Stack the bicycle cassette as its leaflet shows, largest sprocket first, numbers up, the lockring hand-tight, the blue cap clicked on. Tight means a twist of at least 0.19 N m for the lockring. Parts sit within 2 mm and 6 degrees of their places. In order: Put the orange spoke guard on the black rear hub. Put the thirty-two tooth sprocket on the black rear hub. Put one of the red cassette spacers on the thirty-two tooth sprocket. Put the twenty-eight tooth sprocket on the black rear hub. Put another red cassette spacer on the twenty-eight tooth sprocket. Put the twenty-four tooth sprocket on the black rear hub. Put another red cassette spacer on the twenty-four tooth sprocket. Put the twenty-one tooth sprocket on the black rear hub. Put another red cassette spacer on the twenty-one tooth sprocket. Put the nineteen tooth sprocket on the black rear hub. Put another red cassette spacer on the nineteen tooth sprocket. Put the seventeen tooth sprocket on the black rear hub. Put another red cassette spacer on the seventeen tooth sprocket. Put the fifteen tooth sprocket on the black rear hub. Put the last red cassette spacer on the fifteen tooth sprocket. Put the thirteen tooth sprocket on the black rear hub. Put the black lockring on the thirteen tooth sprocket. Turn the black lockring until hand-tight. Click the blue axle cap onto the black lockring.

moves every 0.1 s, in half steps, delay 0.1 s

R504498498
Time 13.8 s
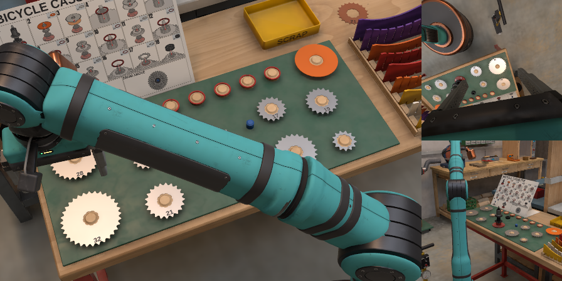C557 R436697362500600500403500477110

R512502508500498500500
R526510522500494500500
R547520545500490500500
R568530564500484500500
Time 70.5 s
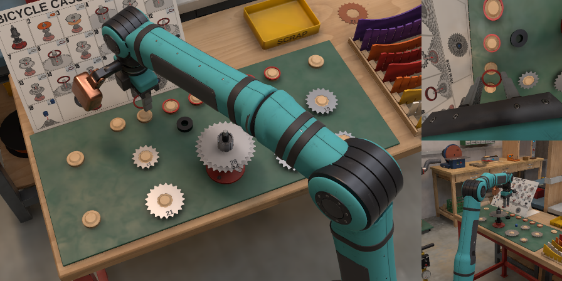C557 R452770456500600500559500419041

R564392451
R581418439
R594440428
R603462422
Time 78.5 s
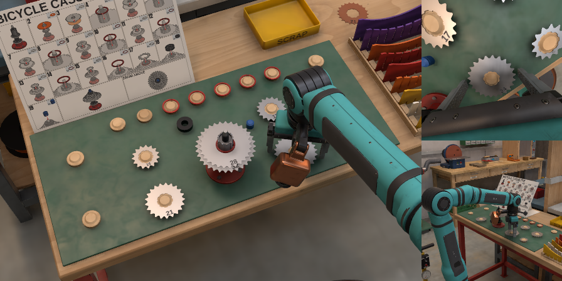C557 R541787427500600500599500484110

R499498497503500499460
R499498497500500500460
R501498498500500500490
R500498500500500500490
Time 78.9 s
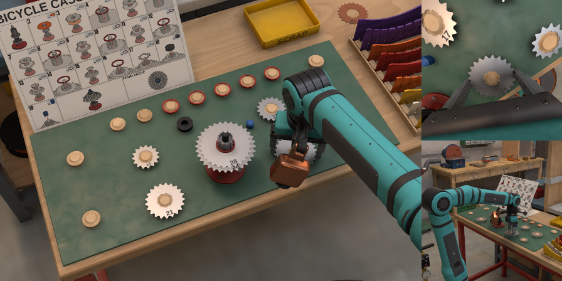C557 R541787427500600500599500484095

R501498498500500500490
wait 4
R501480498
R501458498
R501426498
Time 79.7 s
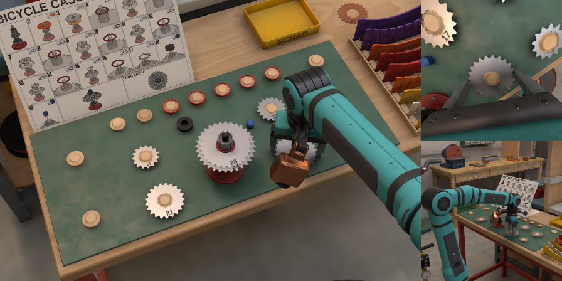C557 R541785427500600500599500484095

R498402499
R497384498
R491376496
R471380493
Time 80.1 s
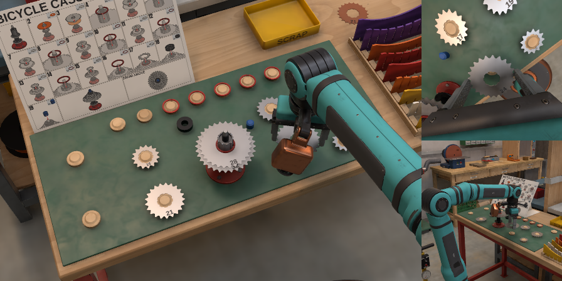C557 R541771427500600500599500484095

R447388489
R419412485
R397436482
R380462478
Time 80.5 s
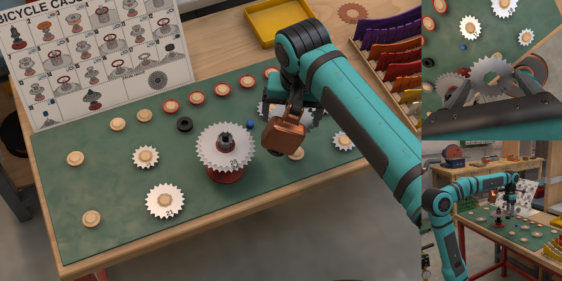C557 R533750426500600500599500484095

R374480476
R378492474
R390502477
R420522483
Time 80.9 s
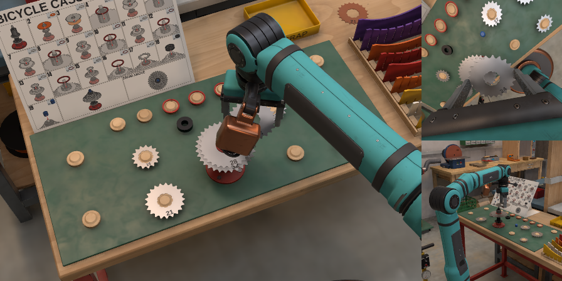C557 R508745421501600500599499484095

R452544489
R480556494
R494554498
R501536498
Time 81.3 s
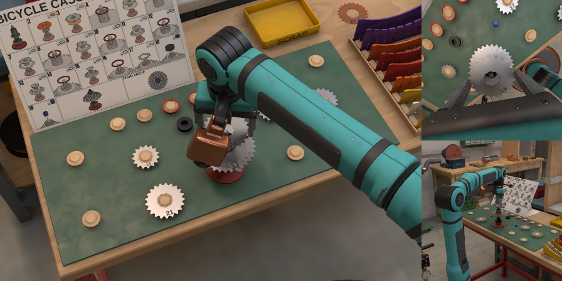C557 R500752420500600500599500484095

hold
hold
R501498498
hold
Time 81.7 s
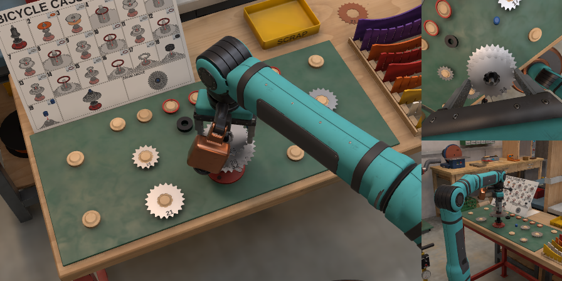C557 R500757420500600500599500484095

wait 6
R503500499
R502504501
R502506501
hold
R501502498
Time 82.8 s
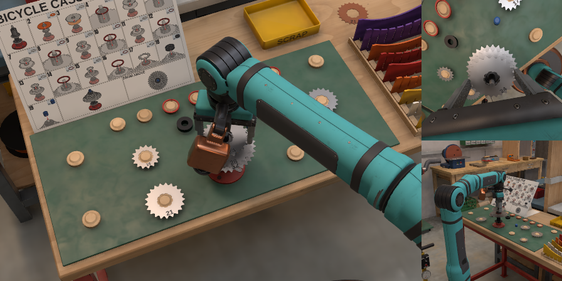C557 R500758420500600500599500484095

R502502497
R502504497
R501506498
R503508499
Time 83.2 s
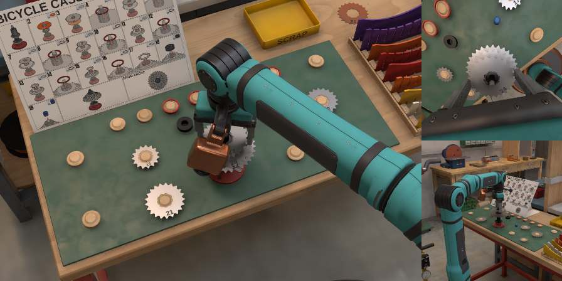C557 R500759420500600500599500484095

R503510499
R501510498
R501510498
R501510498
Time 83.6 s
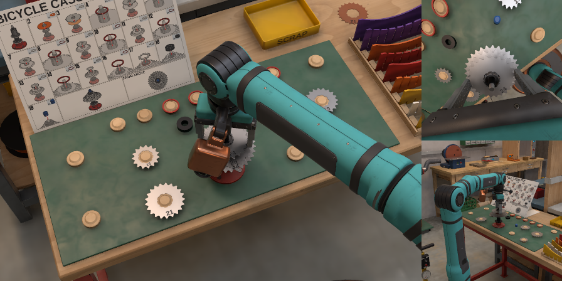C557 R500761420500600500599500484095

R501510498
R501510498
R501510498
hold
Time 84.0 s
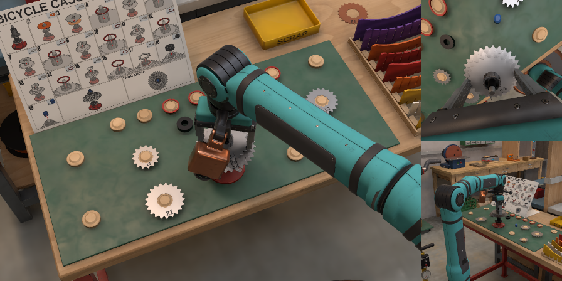C557 R500763420500600500599500484095

R501502498
hold
hold
R501498498500500500514
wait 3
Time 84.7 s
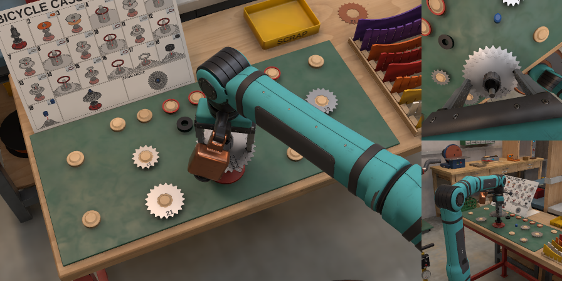C557 R500764420500600500599500484095

hold
hold
hold
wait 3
R504474498
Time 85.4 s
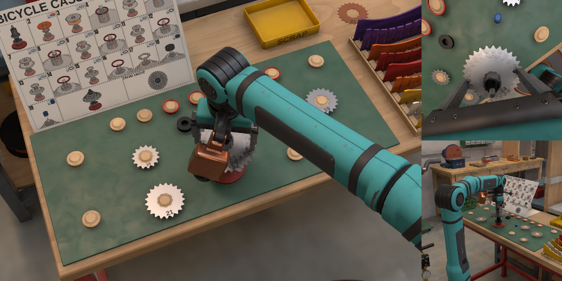C557 R500764420500600500599500484109

R502448501502500501496
R492420512502502501500
R478416529500506500489
R458450556500510500500
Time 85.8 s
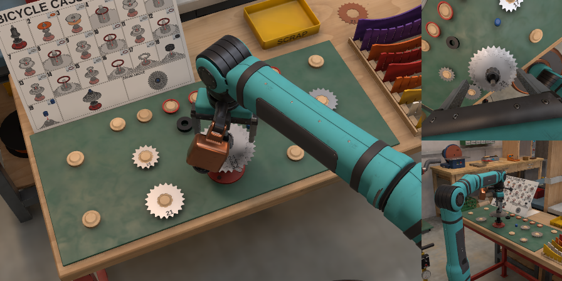C557 R499755421500600501599500483096

R438494582500514500489
R427526598500518500500
R422536602500518500489
R424538600500518500500
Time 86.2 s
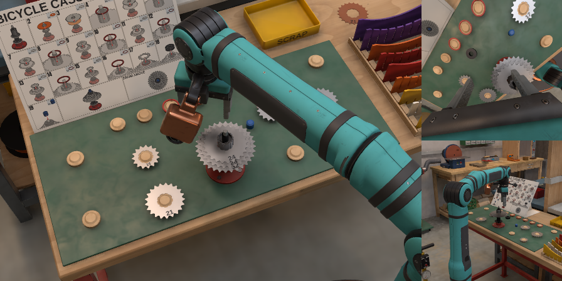C557 R486754438500600500596500473072

R425538599502518501488
R430548595502518501500
R437560588502518501500
R450576568502514501500
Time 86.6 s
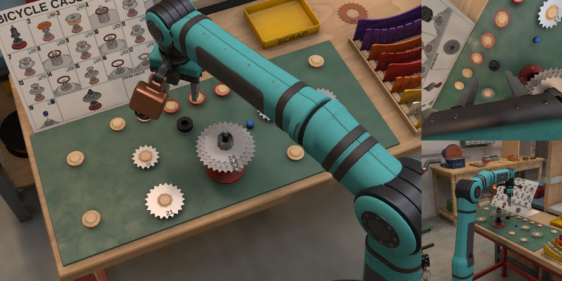C557 R474762454500600500593500463060

R465586549
R481584526
R492572512502500501503
R498552503
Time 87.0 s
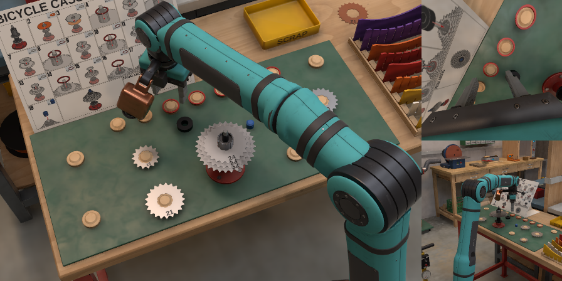C557 R467779462500600500591500459063

R502530501500500500496
R504514498
hold
R501498498
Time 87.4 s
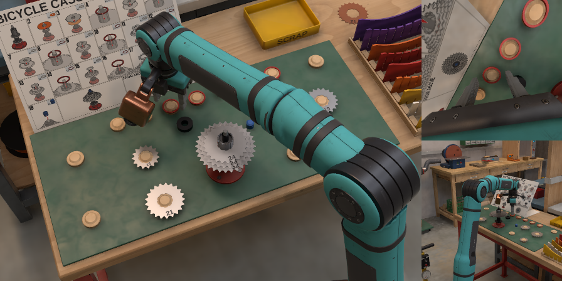C557 R467783463501600500591500459059

hold
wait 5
R504496498
R506496499
hold
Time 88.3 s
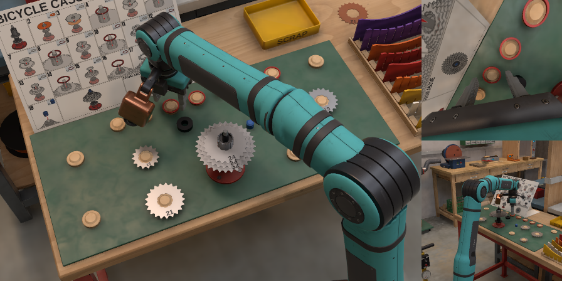C557 R467783463500600500591500459059

hold
hold
R501508498
R501516498
R501518498
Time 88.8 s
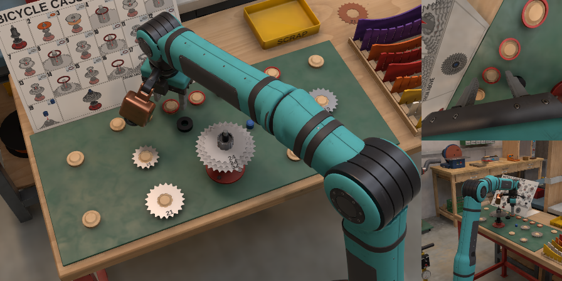C557 R467783463500600500591500459059

R503512499
hold
hold
R501498498
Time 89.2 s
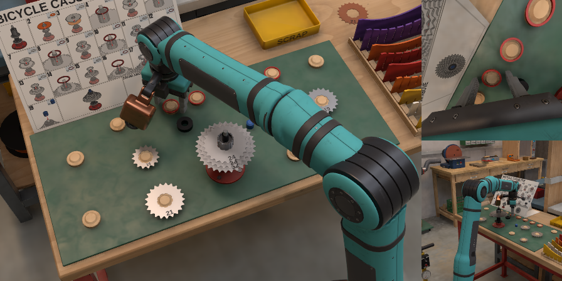C557 R467786463500600500591500459059

R501498498502500501460
R501498498502500501460
R503498499500500500460
R503498499499500502490
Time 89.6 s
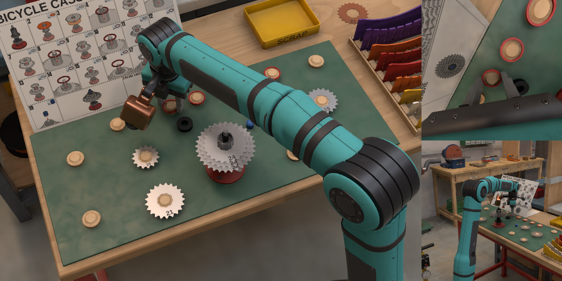C557 R467787463500600501591500459041

R501498498499500502490
R502496497500500500490
hold
hold
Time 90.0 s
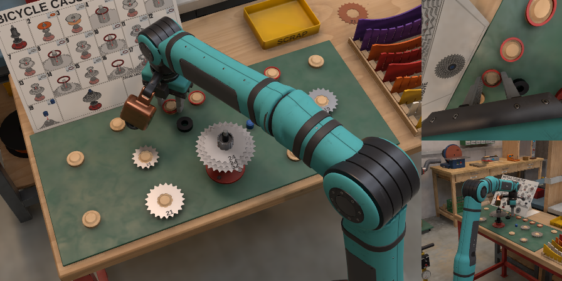C557 R467787463500600500591500459041

R503498499
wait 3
R501480498
R501458498
R501428498
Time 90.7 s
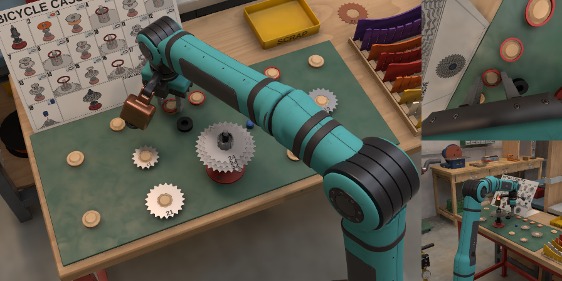C557 R467785463500600500591500459041

R504404498
R508386491
R514378483
R525382466
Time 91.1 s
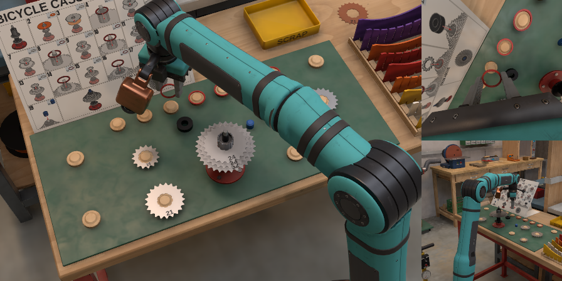C557 R468765462500600500591500459041

R538392451
R554412430
R565432416
R573456405
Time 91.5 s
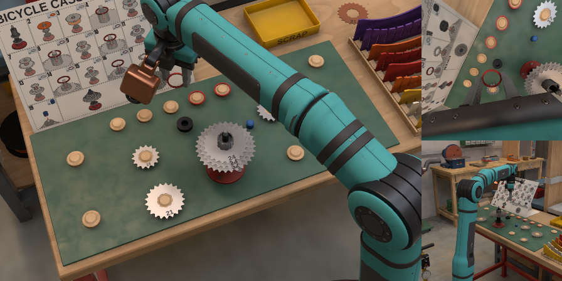C557 R476749451500600501591500459041

R576472400
R578484398
R578490398
R574496403
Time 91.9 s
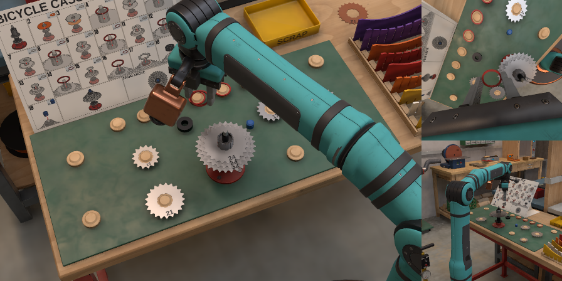C557 R490745433500600501591500459041

R566502412
R547522437
R527542463
R513556484
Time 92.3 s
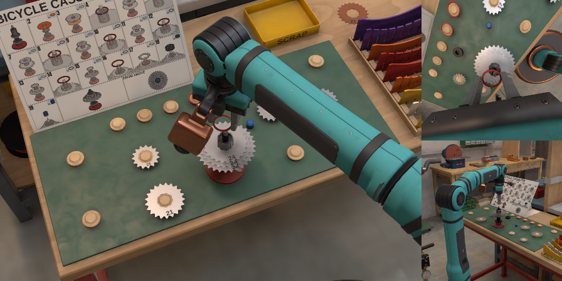C557 R499749420500600501591500459041

R506554494
R502534497
R501514498
hold
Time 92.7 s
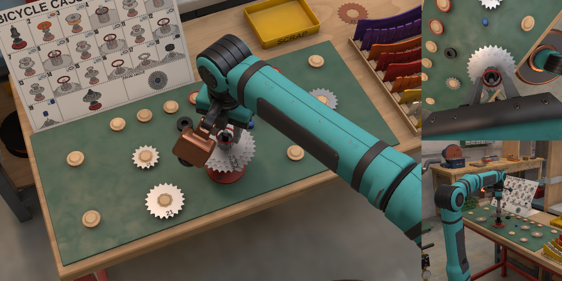C557 R500756420500600500591500459041

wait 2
R501500498
R501504498
R501506498
R501504498
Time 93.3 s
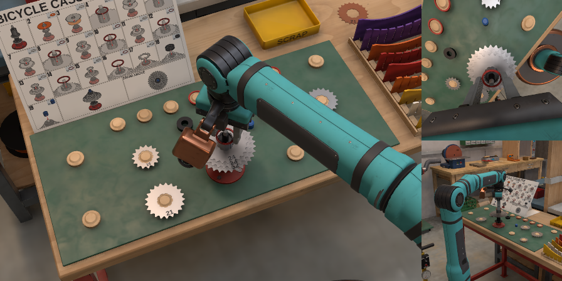C557 R500757420500600500591500459041

R501502498
R501502498
R501504498
R502508497
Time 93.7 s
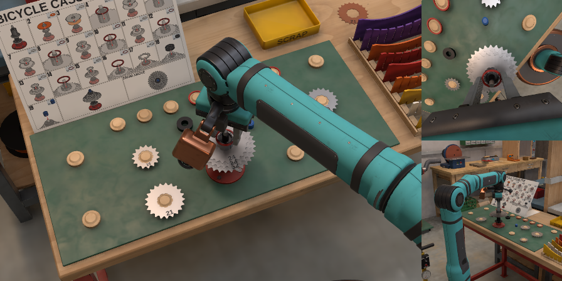C557 R500758420500600500591500459041

R502510497
R502510497
R501510498
R501512498
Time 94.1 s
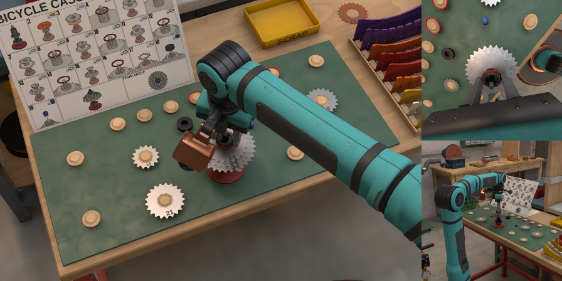C557 R500760420500600500591500459041

R501512498
R503512499
R503508499
hold
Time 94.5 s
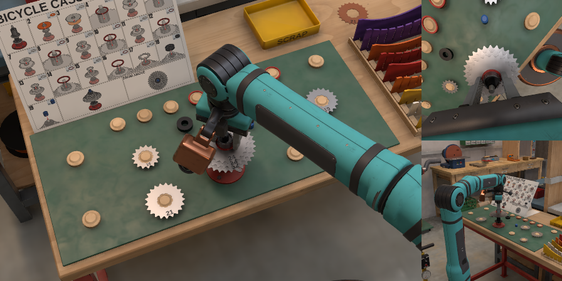C557 R500763420500600500591500459041

hold
hold
R501498498500500500515
hold
hold
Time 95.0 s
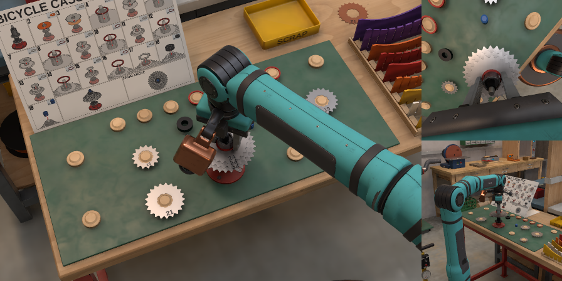C557 R500763420500600500591500459056

hold
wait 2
R501476498
R501452498
R499430494
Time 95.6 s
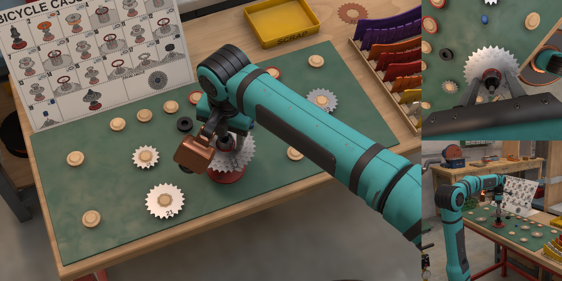C557 R500760420500600500591500459056

R492426490500502500507
R478446483500514500500
R462476475500526500512
R448506466500536500500
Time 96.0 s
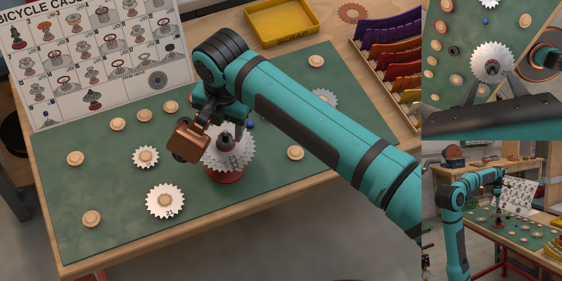C557 R497750418500600500589500454071

R440520460502542501507
R436526455501544503500
R436528455501544503508
R436530455499542502500
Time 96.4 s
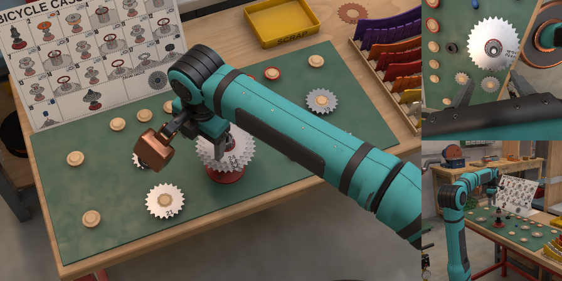C557 R485755410500600501572500430086

R437530458499542502508
R440534460499542502500
R446536462499542502506
R454544467499540502500
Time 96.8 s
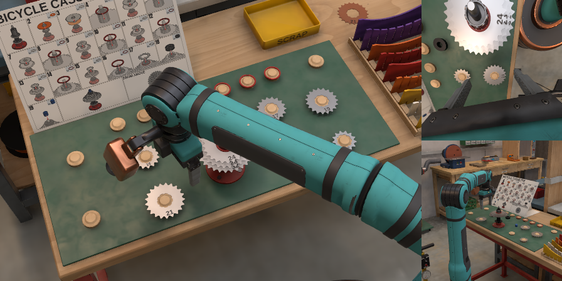C557 R475760404500600500553500415100

R459550471501534503500
R468566476500522500500
R473576479500510500500
R484574487
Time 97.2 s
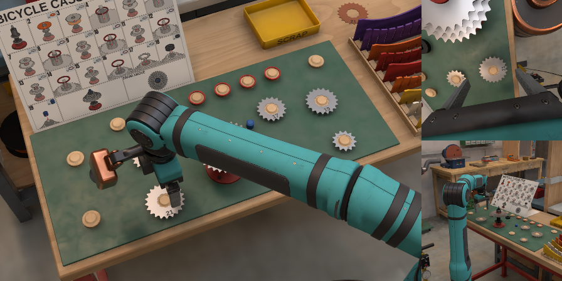C557 R467771399500600500536500407100

R493562493
R499544497
R501528498
R503514499
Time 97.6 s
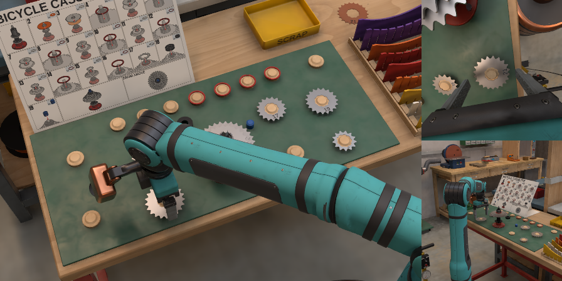C557 R466782397500600500536500407100

hold
hold
hold
R501506498
R502516497
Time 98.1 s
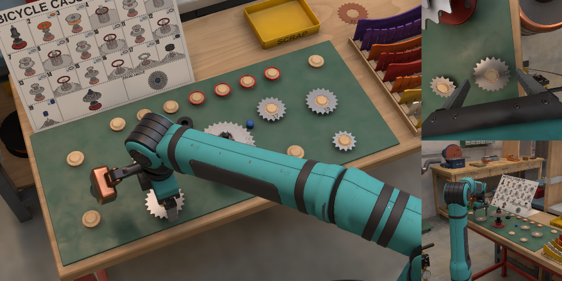C557 R466783398500600500536500407100

R502520497
R501514498
hold
hold
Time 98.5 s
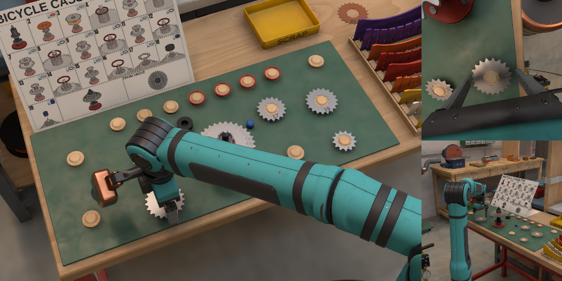C557 R466787397500600500536500407100

hold
R504498498500500500460
R503498499500500500460
R503498499500500500460
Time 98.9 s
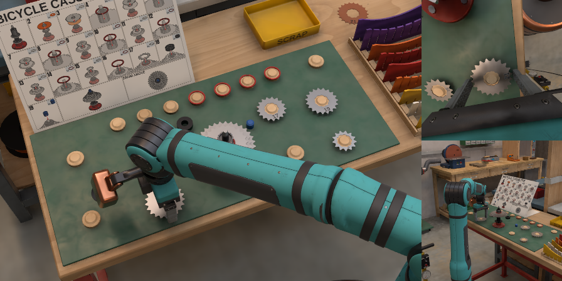C557 R466787397500600500536500407083

R501496498502500501490
R501496498502500501490
R501496498500500500490
R503498499
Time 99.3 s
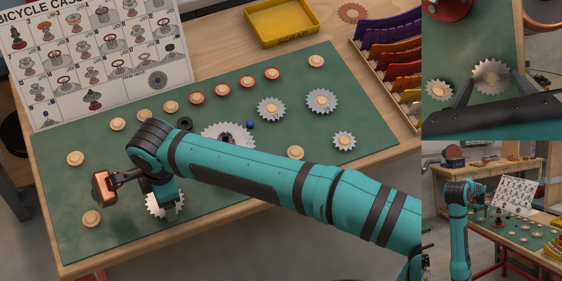C557 R465787397500600501536501407083

hold
hold
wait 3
R501478498
R501458498
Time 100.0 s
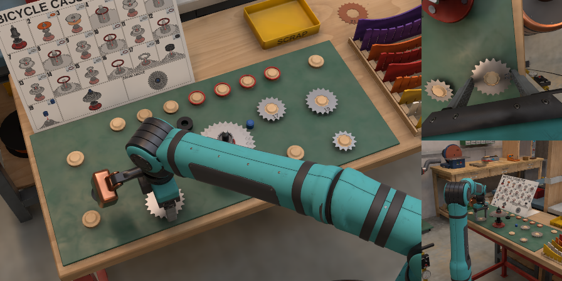C557 R466787397500600500536500407083

R502426497
R504404498
R504386501
R509376504
